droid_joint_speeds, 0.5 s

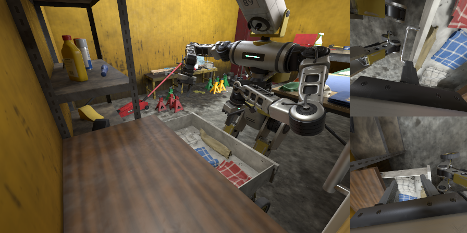R joints 48 88 -58 144 68 -77 -34, 309 -291 913, 26 0 -97, -97 -3 -26, 61. L joints 62 28 -93 134 58 -84 15, 236 20 837, 1 -20 -98, 100 0 1, 0. Torso joints 398. Base. Camera 854 517 1269, -45 -76 -46, -85 52 -2

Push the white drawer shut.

[0.00, 0.00, 0.00, 0.00, 0.00, 0.00, 0.00, 0.45, -0.16, -0.10, -0.25, -0.13, -0.44, -0.01, 0.10, 1.00, 0.000, 0.000, 0.000, 0.000]
